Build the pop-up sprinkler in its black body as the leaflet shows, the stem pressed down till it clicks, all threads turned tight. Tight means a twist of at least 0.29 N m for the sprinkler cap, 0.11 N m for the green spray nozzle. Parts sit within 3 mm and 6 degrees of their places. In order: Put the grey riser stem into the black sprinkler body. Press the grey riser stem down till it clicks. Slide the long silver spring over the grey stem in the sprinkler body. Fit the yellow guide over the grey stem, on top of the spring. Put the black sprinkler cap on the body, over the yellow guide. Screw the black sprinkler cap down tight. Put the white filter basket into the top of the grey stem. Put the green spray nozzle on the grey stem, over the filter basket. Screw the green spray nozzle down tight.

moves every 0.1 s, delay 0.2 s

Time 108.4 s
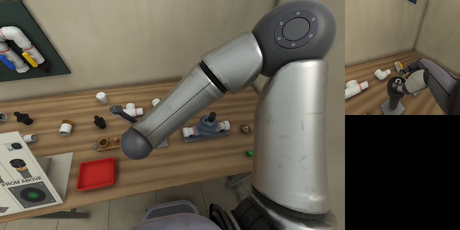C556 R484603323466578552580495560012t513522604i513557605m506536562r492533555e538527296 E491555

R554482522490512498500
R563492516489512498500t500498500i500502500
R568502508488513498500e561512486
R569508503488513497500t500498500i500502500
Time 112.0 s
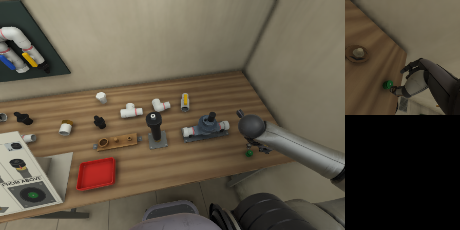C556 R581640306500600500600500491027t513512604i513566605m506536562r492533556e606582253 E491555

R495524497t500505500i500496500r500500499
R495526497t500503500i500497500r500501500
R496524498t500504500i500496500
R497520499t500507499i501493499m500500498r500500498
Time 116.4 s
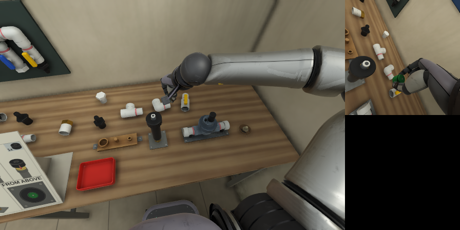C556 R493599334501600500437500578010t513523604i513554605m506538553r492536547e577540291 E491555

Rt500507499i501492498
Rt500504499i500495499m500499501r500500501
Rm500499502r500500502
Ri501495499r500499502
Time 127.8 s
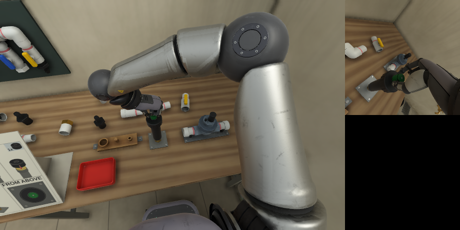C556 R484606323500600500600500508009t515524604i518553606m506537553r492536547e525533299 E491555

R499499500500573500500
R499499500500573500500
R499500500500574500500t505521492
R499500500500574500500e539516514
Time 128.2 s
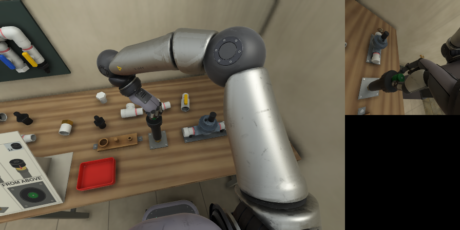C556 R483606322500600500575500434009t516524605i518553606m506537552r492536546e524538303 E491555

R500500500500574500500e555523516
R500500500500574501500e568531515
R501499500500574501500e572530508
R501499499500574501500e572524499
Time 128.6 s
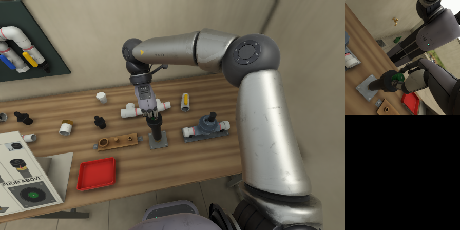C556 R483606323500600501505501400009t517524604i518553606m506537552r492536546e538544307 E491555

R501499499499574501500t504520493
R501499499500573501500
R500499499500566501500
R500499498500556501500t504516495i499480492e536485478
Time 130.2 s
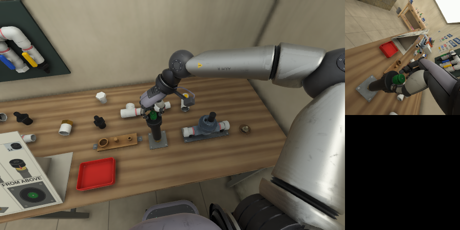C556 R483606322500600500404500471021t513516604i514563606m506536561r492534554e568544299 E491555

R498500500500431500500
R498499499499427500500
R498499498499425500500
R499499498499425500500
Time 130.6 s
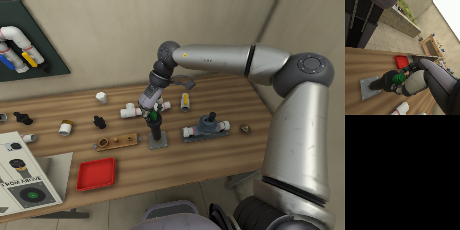C556 R483606323501600501444501417021t513516604i513563605m506537562r492534555e556551307 E491555

R499499498499425500500
R499498499500426499500
R499498499500426499500e454486495
R499498499500426499500e457470487
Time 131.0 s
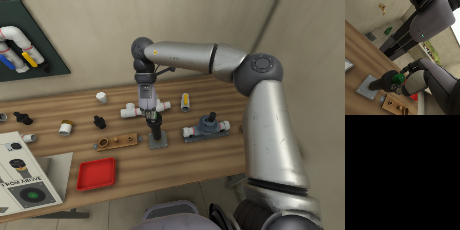C556 R483606323500600501522501403021t513516604i513563605m506537562r492534555e539553310 E491555

R499498498500426499500e461455478
R499499498500426499500e468451473
R500499499500426498500e479455473
R501499500500426498500
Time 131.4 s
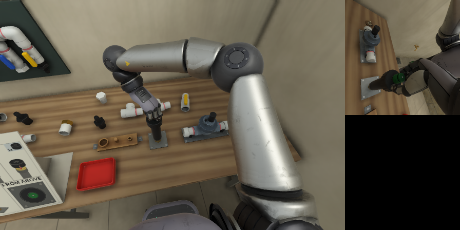C556 R483606323499600501586501449021t513516604i513563605m506537562r492534555e527542305 E491555

R501499500499425498500
R501499499499425499500
R500499499499425499500
R500499498500426499500
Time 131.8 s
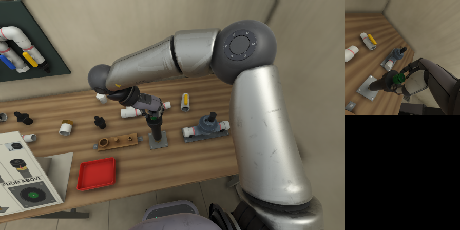C556 R483606323500600500596500527021t513516604i513563605m506537562r492534555e527533300 E491555

R499499498500426499500
R499499498500426500500
R499499498500426500500
R500499498500426500500
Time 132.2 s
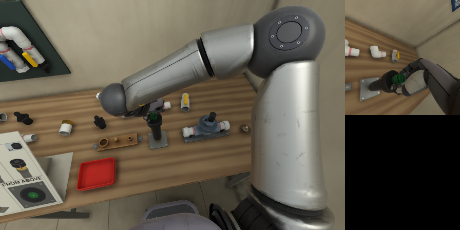C556 R483606323500600500547500588021t513516604i513563605m506537562r492534555e540529298 E491555

R500499498501426500500
R500499498501426500500
R499499499501429500500t500503500i500498500
R499499500502443500500t500505500i500496500
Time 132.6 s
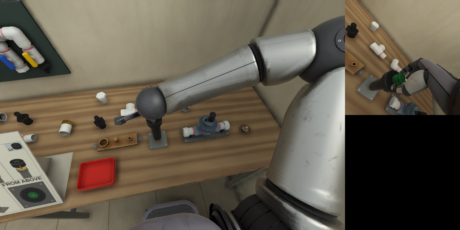C556 R483606322500600499468501595021t513516604i513563605m506537562r492534555e561533296 E491555

R499498501502462501500t500505500
Rt500505500i500496500
R498499500501491501500t500504500i500496500
Rt500504500
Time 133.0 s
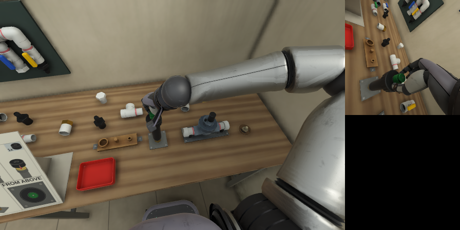C556 R483606323500600500426500568014t513521604i513559605m506537562r492534555e571538294 E491555

R499499499500499500500t500504500i500496500
Rt500501500i500499500
Rt500509498i501492498m500500499r500500499
Rt501516495i502485495m500500497r500500497
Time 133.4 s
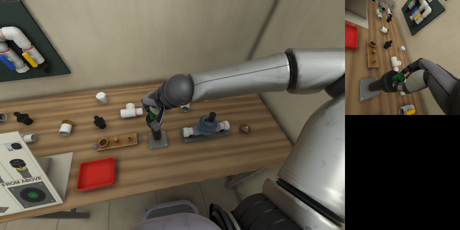C556 R483606323500600501424499565011t513523605i513557605m506537562r492534555e571538294 E491555

R499500499500509500500t502519493i503481493
R499500499500521500500i503482494m500500497
R498500499500539500500t501519493i503481493m500500497r500500498
R498499499500555500500i503481494r500500498
R498499499500566500500t502518494m500500497r500500498
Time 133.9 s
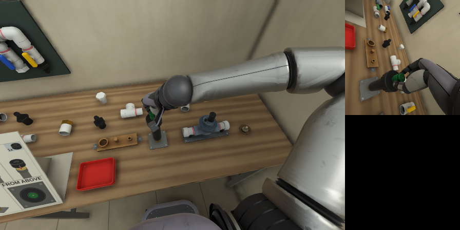C556 R483606323500600500433500574008t513525604i513555605m506537558r492534552e568536294 E491555

R499499500501571500500e437480507
R499499500501573500500i502481493m500500498r500500498
R499499499501574500500
R499499499501574500500t504519493m500501498r500501498
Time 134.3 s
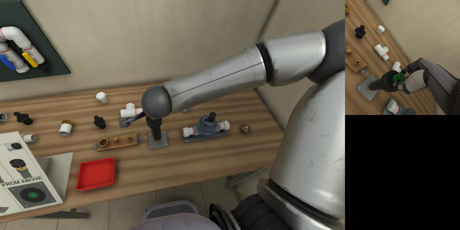C556 R483606323500600499496501600008t512525604i514555605m506537555r492534550e551529296 E491555

R500499499501574500500
R500499499501574500500
R500499498501573500500
R499499498500573500500i503483494r500501499
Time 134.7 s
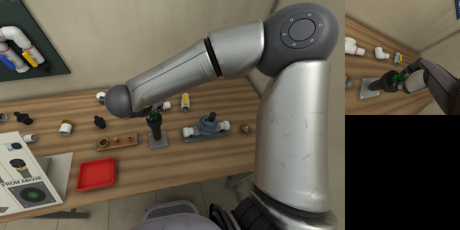C556 R483606323499600500569501572009t513525604i513554605m506538553r492535548e533529298 E491555

R499500498500573500500
R500499499500573500500
R500499499500573500500
R500499499500573500500
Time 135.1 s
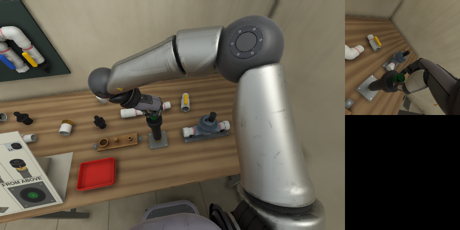C556 R483606323499600501600501500009t513525604i513555605m506538553r492536547e524535300 E491555

R500499499500573500500
R500499499500573500500
R499500499499574500500e534512511
R499499498499574500500e550519514
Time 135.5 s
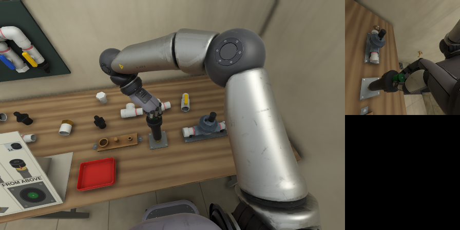C556 R483606323500600501570501428009t513525604i513554605m506538553r492536547e526539303 E491555

R500499499499574501500e564527514
R500499499499574500500e572531509
R500499499500574500500e572523499
R500499499500574500500e568515491
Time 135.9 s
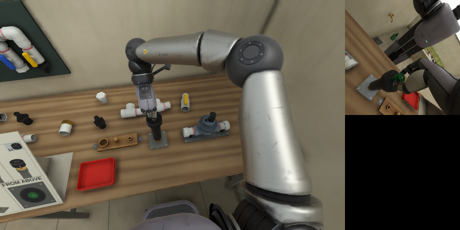C556 R483606323500600501497501400009t514525604i513554605m506538553r492536547e543546307 E491555

R499499498500573501500
R499499498499567501500
R499499498499557501500t501517495i502485495
R499499499499542501500t501507498i501493498
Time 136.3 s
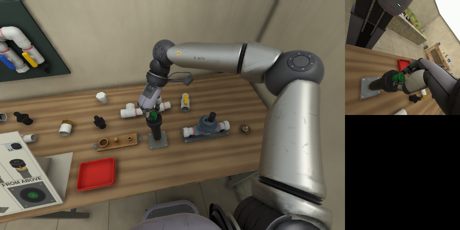C556 R483606323501600501426501433009t513525604i513555605m506538553r492536547e563548303 E491555

R499499499500527501500t500499500i500501500
R499499499500515501500t501498500i500502500
Rt501497500i500503500
Rt501497500i500504500
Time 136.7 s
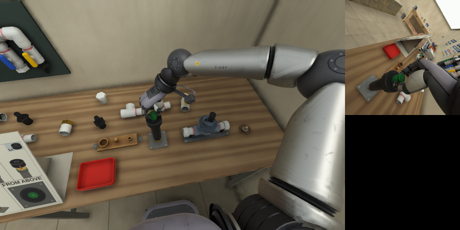C556 R483606323500600500404500472011t512523604i513556605m506538553r492536547e569544299 E491555

Rt500494500i500506500m500499503r500499503
Ri500504500m500499506r500498505
Rm500498506r500498506
R499500499500499499500m499500505r500499505
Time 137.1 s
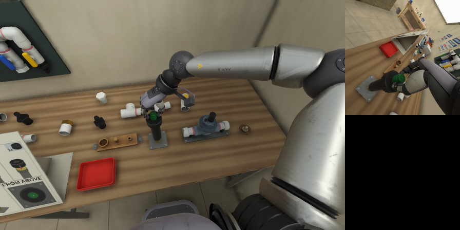C556 R483606322500600500403500476018t513519604i513561605m506537555r492535548e569544298 E491555

R499500499500482499500m499500504
R499500499501460499500r500500502
R498500500500441500500
R498499500500431500500
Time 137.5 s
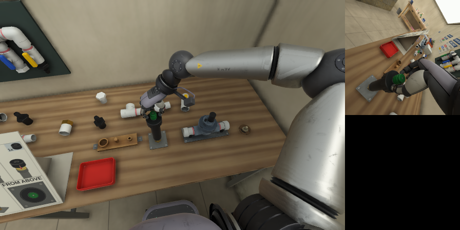C556 R483606323500600500405501467021t512516604i513562605m505536561r492534554e567546301 E491555

R498499499499427500500
R498499498499426500500
R499499498499425500500
R499499498499425500500
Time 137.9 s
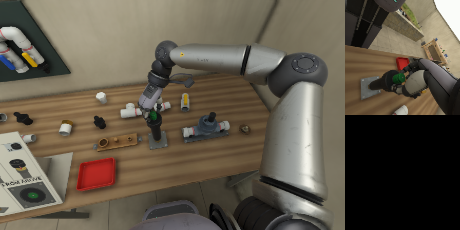C556 R483606323500600501451501413021t512516604i513562605m505536562r492534555e552552308 E491555

R499499498499426499500
R499499498500426499500e454490497
R499498498500426499500e457473488
R499498499500426499500e461457479
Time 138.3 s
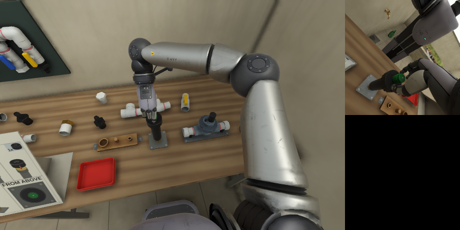C556 R483606322499600501530501405021t512516604i513562605m505536562r492534555e536553310 E491555

R500498499500426499500e465449472
R501498499500426499500e478453472
R502499499500426498500
R501499499500425498500
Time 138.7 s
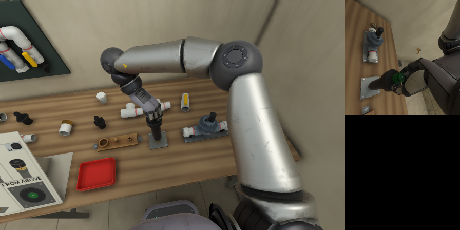C556 R483606323499600501590501456021t512516604i513562605m505536562r492534555e525539303 E491555

R500499500500425499500
R500499500500425499500
R499499499500426499500
R499499498500426499500
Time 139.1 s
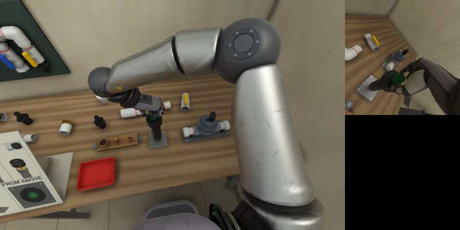C556 R483606323500600501594500535021t512516604i513562605m505536562r492534555e529531299 E491555

R499499498500426499500
R499499498500426499500
R500499498500426499500
R500499498500426500500
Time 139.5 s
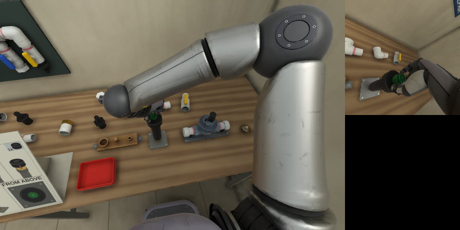C556 R483606323500600500539500592021t512516604i513562605m505536562r492534555e545529298 E491555

R500499499501426500500
R499499499501428500500t500502500
R499499500502441501500t500505500i500496500
R499498500502460501500
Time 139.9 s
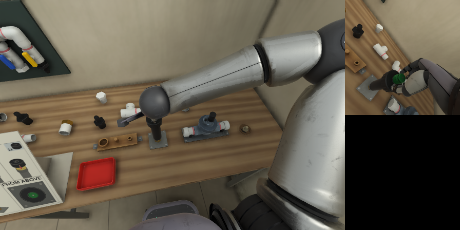C556 R483606323501600499461501592021t512516604i513562605m505536562r492534555e565534295 E491555

R498498500501478501500t500505500i500496500
R498499500t500504500i500496500
Rt500504500i500496500
Rt500504500i500496500
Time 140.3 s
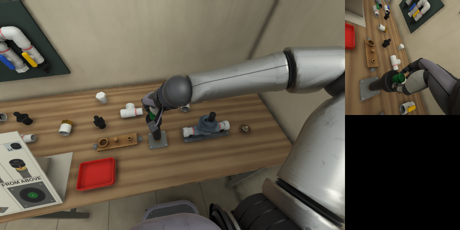C556 R483606322500600500425500567013t513522604i513559605m505536562r492534555e571538294 E491555

Rt500499500i500496500
Rt500504499i500496499
Rt501512497i501489497m500500498r500500498
R499500499500509500500t502519494i503483494m501500497
R499500499500520500500t502520493i503483494r500500497
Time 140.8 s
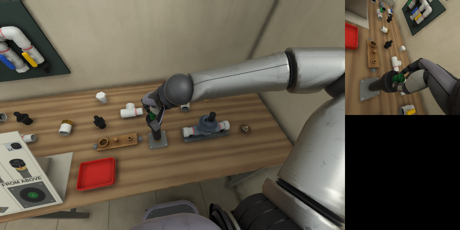C556 R483606323500600500424500565010t513523605i513556605m505536562r492534555e571538294 E491555

R499499499500537500500i503482493m500500497e477486504
R499499499500553500500r500500498
R499499499501565500500m500500497r500500498
R499499500501571500500r500500498
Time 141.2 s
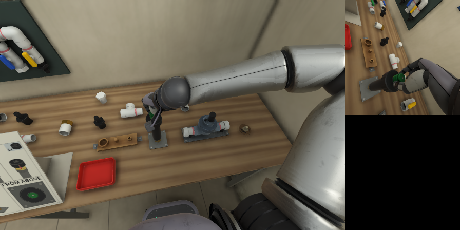C556 R483606323500600499442501582008t512525604i514555605m505536558r492534552e565535295 E491555

R499499500501573500500
R499499500501574500500m500500498r500500498
R500499499501574500500
R500499499501574500500
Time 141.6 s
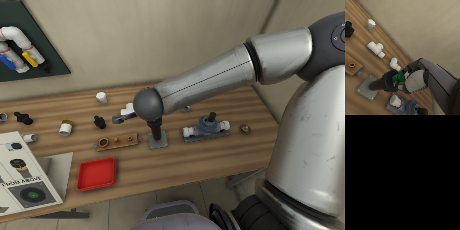C556 R483606323500600499514501599008t512525604i515554605m506536556r492534550e546529297 E491555

R500499499501573500500t504520493i501483494m500501498r500501499
R500499499501573499500
R500499498500573499500
R500499498500573500500
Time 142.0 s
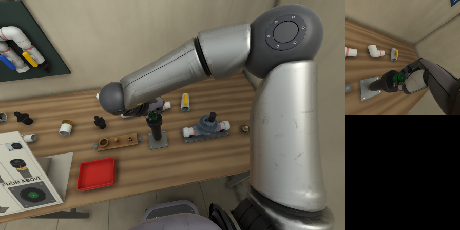C556 R484606323499600500581501558008t512525604i514554605m505537553r492534548e530531299 E491555

R500499498500573500500m500501500r500501499
R500499498500573500500
R500499498500573500500
R500499498500574500500
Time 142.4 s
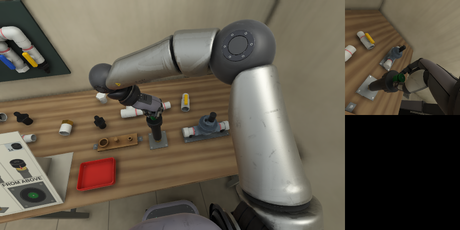C556 R484606323500600500598500482009t513525604i513554605m505538553r492535547e524536301 E491555

R500499498500574500500
R499499498500574500500e533513511
R499499498500573500500e549520514
R499499498499573500500e563528514
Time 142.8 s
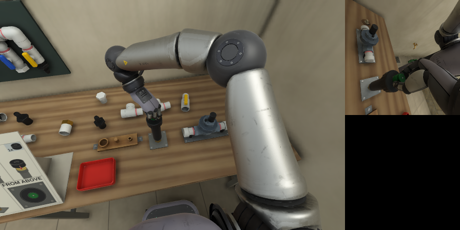C556 R483606322500600501555501417009t513525604i513554605m505538553r492536547e529540304 E491555

R500499498499574500500e570531510
R500499499499574501500e571523500
R499499499500574501500
R499499499500574501500
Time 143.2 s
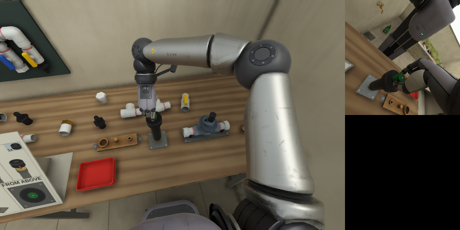C556 R483606322500600501479501402009t513525604i513554605m505538553r492536547e548548307 E491555

R499499499499568501500
R499499499499559501500t502518494i502484495
R498499499499544501500t501508498i501493498
R498499499499529501500t500499500i501500500
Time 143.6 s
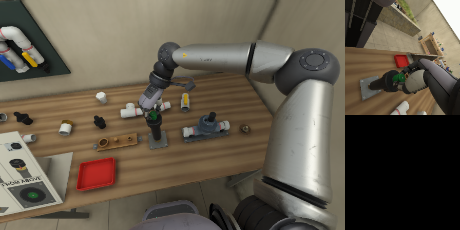C556 R483606323501600501417501445009t513525604i513554605m505538553r492536547e564545301 E491555

R498499499500516501500t500498500i500501500
Rt501497500i500503500
Rt501497500i500504500
Rt501493500i500506500m500499503r500499503
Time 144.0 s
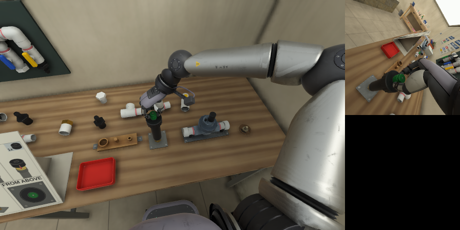C556 R483606322500600500403500475012t512522604i513556605m505538553r492536547e568541298 E491555

Rt500495500i500504500m500500505r500499504
Rm500500505r500500505
R499499499500499500500m500500505r500499505
R499500499500484500500m500499504r500499504
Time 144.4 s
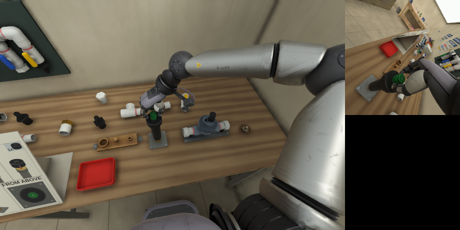C556 R483606322500600501403500476020t513517604i513562605m505538556r492535550e568541298 E491555

R499500499500462499500i500501500m500499504r500499503
R499500500500443499500
R499500500500432499500
R499499499499427500500
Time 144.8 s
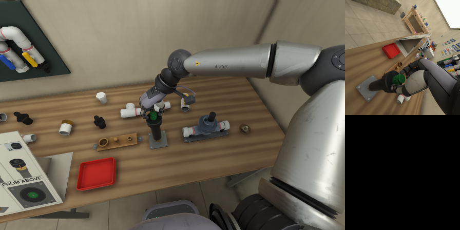C556 R483606323501600501411501455021t513516604i513562605m505537562r492534555e564545302 E491555

R499499498499426500500
R499499498499425500500
R499499498499426500500
R499499499499426499500
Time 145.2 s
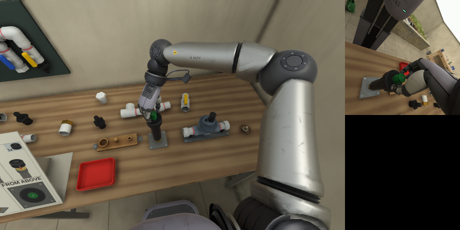C556 R483606323500600501468501405021t513516604i513563605m505537562r492534555e548551309 E491555

R499499499500426499500e454496499
R499498499500426499500e458478490
R499498498500426499500e461462481
R499498498500425499500e466453474
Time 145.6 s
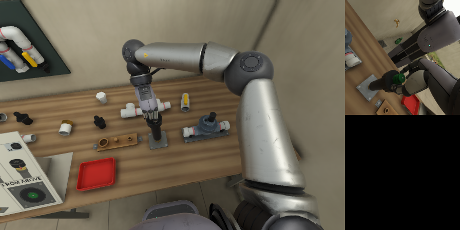C556 R483606323499600501547501412021t513516604i513563605m505537562r492534555e533550309 E491555

R500499499500425498500e479458475
R501499499500426498500
R501499500500426498500
R501499500499426499500
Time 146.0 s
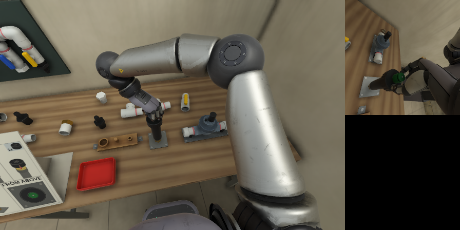C556 R483606323499600501596501473021t513516604i513563605m505537562r492534555e525537302 E491555

R500499499499426499500
R499499498500425499500
R499499498500425499500
R499499498500426500500
